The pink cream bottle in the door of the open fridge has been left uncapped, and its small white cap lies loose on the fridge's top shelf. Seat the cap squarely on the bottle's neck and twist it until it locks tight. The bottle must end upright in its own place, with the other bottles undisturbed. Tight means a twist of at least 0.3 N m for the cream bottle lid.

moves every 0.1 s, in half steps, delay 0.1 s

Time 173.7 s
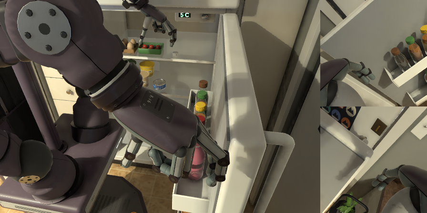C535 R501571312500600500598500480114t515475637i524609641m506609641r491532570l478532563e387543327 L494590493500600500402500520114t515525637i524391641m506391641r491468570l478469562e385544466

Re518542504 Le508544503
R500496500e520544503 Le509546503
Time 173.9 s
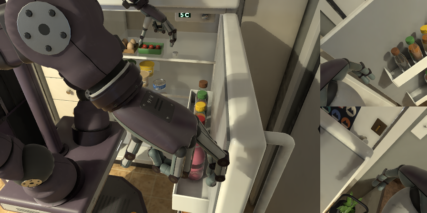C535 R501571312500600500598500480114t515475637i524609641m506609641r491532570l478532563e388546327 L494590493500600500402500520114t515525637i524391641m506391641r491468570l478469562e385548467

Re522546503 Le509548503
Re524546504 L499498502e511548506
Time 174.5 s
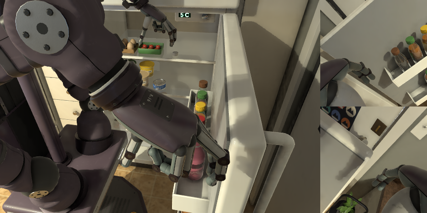C535 R501571312500600500598500480114t515475637i524609641m506609641r491532570l478532563e394558328 L493590493500600500402500520114t515525637i524391641m506391641r491468570l478469562e388560468

Re530544510 Le517546506
Re532544511 L500500500e516546508
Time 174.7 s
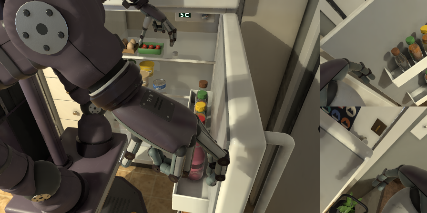C535 R501570312500600500598500480114t515475637i524609641m506609641r491532570l478532563e396562329 L493590493500600500402500520114t515525637i524391641m506391641r491468570l478469562e389564468

R499500502e534544511 Le518546508
Re536546512 Le518546508
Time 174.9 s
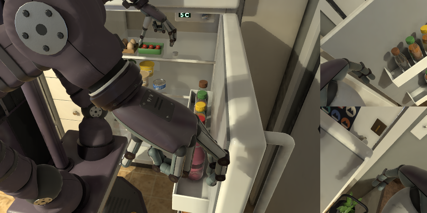C535 R501571312500600500598500480114t515475637i524609641m506609641r491532570l478532563e399566330 L493590493500600500402500520114t515525637i524391641m506391641r491468570l478469562e391568469

Re540546513 Le521546507
R500500500e544546514 Le523546508
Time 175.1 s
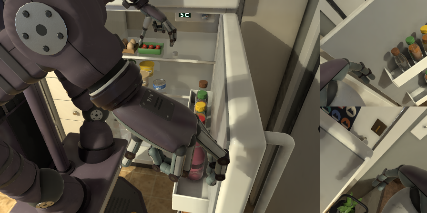C535 R501571312500600500598500480114t515475637i524609641m506609641r491532570l478532563e402570331 L494590493500600500402500520114t515525637i524391641m506391641r491468570l478469562e392572469

Re547546516 Le523546508
Re547544518 Le522542509
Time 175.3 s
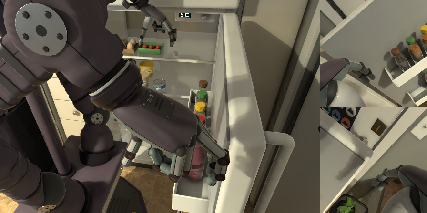C535 R501571312500600500598500480114t515475637i524609641m506609641r491532570l478532563e406574332 L493590493500600500402500520114t515525637i524391641m506391641r491468570l478469562e394576470

Re541538516 Le519536506
Re535530514 L500500500e517528506
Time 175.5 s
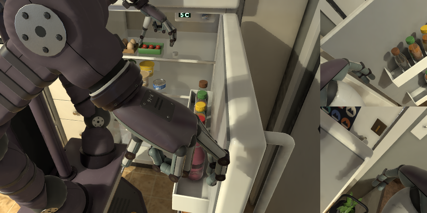C535 R501571312500600500598500480114t515475637i524609641m506609641r491532570l478532563e410578333 L494590493500600500402500520114t515525637i524391641m506391641r491468570l478469562e396580471

Re530524512 Le513522504
R498502499e526520511 Le511518504
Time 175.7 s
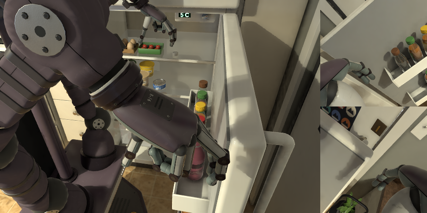C535 R501571312500600500598500480114t515475637i524609641m506609641r491532570l478532563e413581335 L494590493500600500402500520114t515525637i524391641m506391641r491468570l478469562e397582471

Re520516509 L498502499
hold
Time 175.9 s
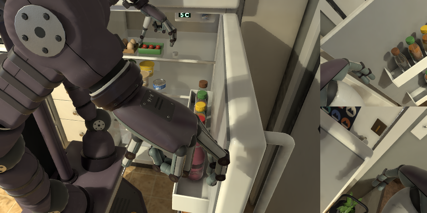C535 R501571312500600500598500480114t515475637i524609641m506609641r491532570l478532563e415582336 L494590493500600500402500520114t515525637i524391641m506391641r491468570l478469562e398584472

R500500500
hold
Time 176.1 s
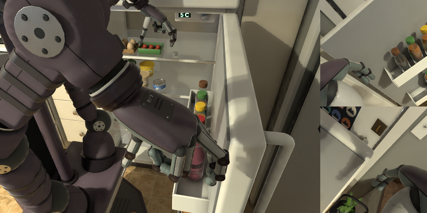C535 R501571312500600500598500480114t515475637i524609641m506609641r491532570l478532563e417584336 L494590493500600500402500520114t515525637i524391641m506391641r491468570l478469562e399585472

hold
hold
R499506508503502499500t500501500 L504504501501496498500t500499500
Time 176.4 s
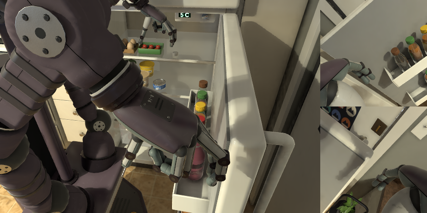C535 R501571312500600500598500480114t515475637i524609641m506609641r491532570l478532563e417584336 L494590493500600500402500520114t515525637i524391641m506391641r491468570l478469562e399585472

R501512517506506496500 L510512501501492498500t500496501i500504500m500504500
R504526537511510493500t500507502i500496500m500495500r500500499l500500499 L522526503501482496500t500492503i500505501m500505500r500500499
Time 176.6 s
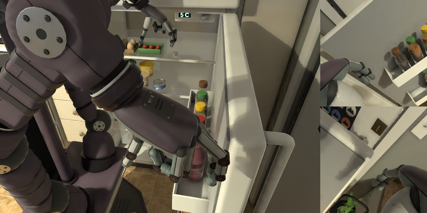C535 R501571313500600501598500480114t515475637i524609641m506609641r491532570l478532563e417584336 L494590493500600500402500519114t515525637i524391641m506391640r491468570l478469562e399585472

R506540557516514489500t500504502i500495500r501500500l500499500 L532540504500474494500t500494502i500504500r500500501
R510556579524520485500t500504502i499500500m501500500r500500501l500500501 L544554506501464490500i500504500m500505500r500500501
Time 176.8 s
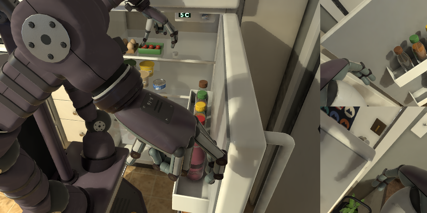C535 R501574316502600504597499476112t515479638i524607641m506607641r491532570l478532562e413584335 L496593493501600500401501513109t515519639i524395641m506395640r491468570l478469562e398585471

R510566592527524482500t500508502i500498500m500499500r500500499l500500499 L551562506502458488500t500497500m500505500
R510574598530526480500t500502500i500496500m500496500r499500500l500501500 L556566508502454488500t500496500i500504500m500505500
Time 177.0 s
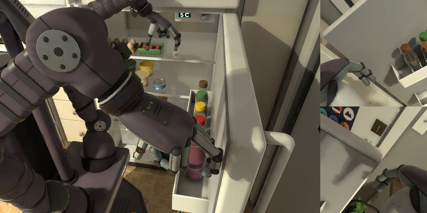C535 R503579324507599511595496470110t515481640i523606641m507607641r491532570l478531563e405584332 L500597493504600501400504502105t515517640i524397641m506398640r491468571l478469562e397585468

R510576602530526478500t500505501r500500499l500500499 L558568509503452486500t500496500i500509500m500505500
R512576603532526479500t500500499i500496500m500496500r500500501l500500501 L558570509503452486500t500496500i500504500m500505500
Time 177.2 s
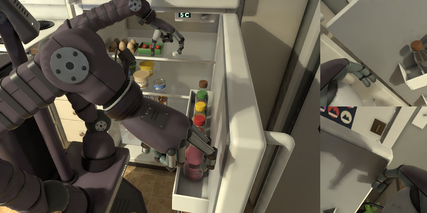C535 R504585333514597518592494462103t515485640i524603641m506603641r491532570l478532562e397586329 L505603494507600502401507489098t515514640i524400641m506401640r491468571l478469562e397585463

R512576605532526479500t500502500i500499500 L556570510503454486500t500496500i500508500m500505500
R512576603532526481500t500511502i500494501m500494500r500500498l500500498 L549568523502454488500t500496500i500504500m500505500
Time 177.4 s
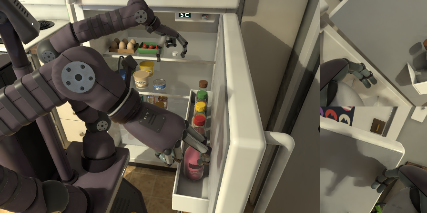C535 R505591342522594526589492455099t515487640i523601641m506601641r491532570l478532562e390588327 L510609495510599504404511475092t515511640i524404641m506404640r491468571l478469562e397584458

R510578602532528481500t500504500i500495500r500500499l501500500 L541564541500454487500t500497500i500504500m500505500
R511578601532528481500t500501499m500495500r500500501l500500501 L528556568500454487500t500497500i500504500m500505500
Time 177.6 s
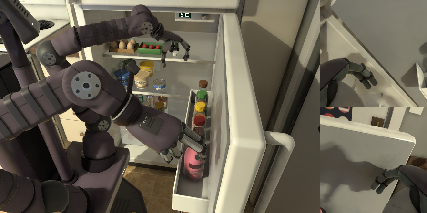C535 R507598351530590533584491447090t515492641i523598641m506598641r491532569l478532561e385589327 L515615497513599506409514462086t515509640i524408641m506407640r491468571l478469562e400584453

R513576595532526481500i500497499m500495500l500500501 L515550594501456485500t500492500i500504500m500505500
R513574580530526480500t499499499i501500500m500499500r500500501 L504546615500456487500t500496500i500504500m500505500
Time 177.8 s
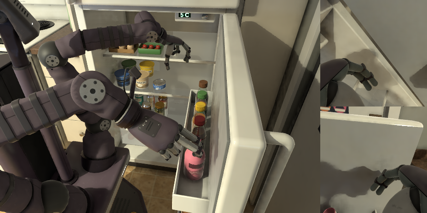C535 R508604360538585538579492439089t516491640i523595641m506595641r491532570l478532563e382590327 L518620503515599507415517450081t515507640i524411641m506411640r491468571l478469562e403583449

R516570560530524480500t500508501i500495500m500495500r500500498l500500499 L496544625500458487500t500496500i500505500m500505500e562494478
R518568535529524482500t499500500i500499500m500499500r500500499l500500501 L495538629499460489500t500496500i500505500m500505500
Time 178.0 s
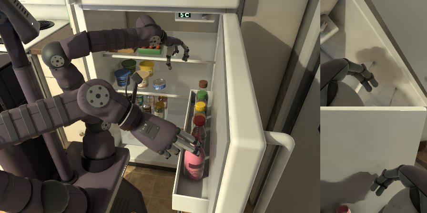C535 R510610367545579542574493433088t515491640i524595641m506593641r491532570l478532562e379590329 L518624513518598509423520439074t515503640i524413641m506414640r491468571l478469562e407582446

R520566517527522482500t500508501i499495500m500495500r500500498l500500499 L495534629499464489500i500505500
R518558504524520485500t500497499i500499500m500501500r500500501l500500501 L500524628501470492500t500497500
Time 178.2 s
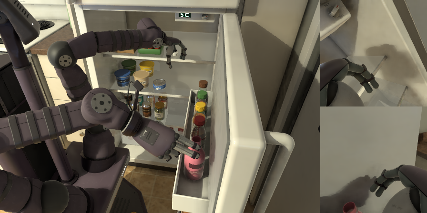C535 R512616370553572545568495427082t515494640i524592641m506591641r491532569l478532563e378591330 L518627525520597511432522430068t515500640i524417641m506417641r491468571l478469562e413582445

R515550501521518486500m500501500 L502518627502476494500t500497500i500502499m500502499r500500499
R511536499516512490500i500501500 L505510626501480496500t500490500i500505499m500506499r500500496l500499497
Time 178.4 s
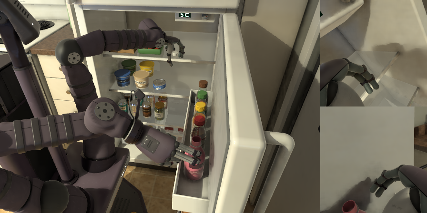C535 R514621371559567546564497423080t515495640i523590641m506590641r491532569l478532563e376591332 L518629536521597513439523425065t515499640i524419641m506418640r491468571l478469562e419581447

R506524500510508495500i500501500 L505508626501484498500t500499500i500501500m501501500r500500499l500499500
R504510499505504497500l500500499 L505504626501486498500i500498501m501498501r500500501l500500501
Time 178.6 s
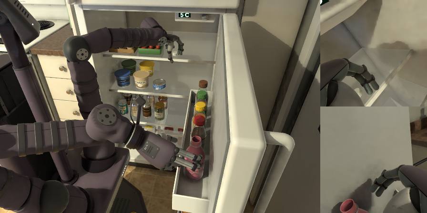C535 R515624371562563547561499421084t515492639i523591641m506591641r491532570l478532563e376590334 L518630547521597514443524421057t515493640i524421640m506421640r491468568l478468561e424580453

L505502624502488501500
L505502611502490501500t500502500m500499500
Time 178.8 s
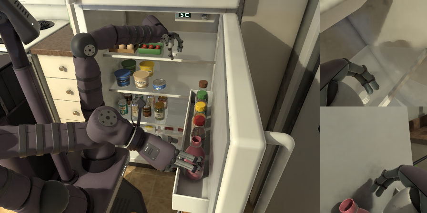C535 R516625371563562547560500420084t515492639i523591641m506591641r491532570l478532563e376590335 L519631558521597514446524419062t515496640i524419641m507419640r491468570l478468562e428580460

R498500499 L504502596503492499500
L502502570503494499500
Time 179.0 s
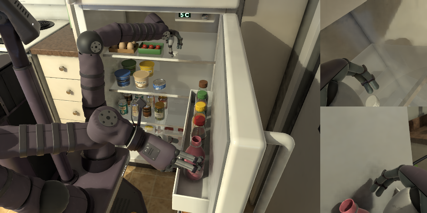C535 R516625371563562547560500420084t515492639i523591641m506591641r491532570l478532562e376590335 L519631568520597515448523418063t515497640i524419641m507419640r491468570l478468562e432581468

L501500547
L501498522
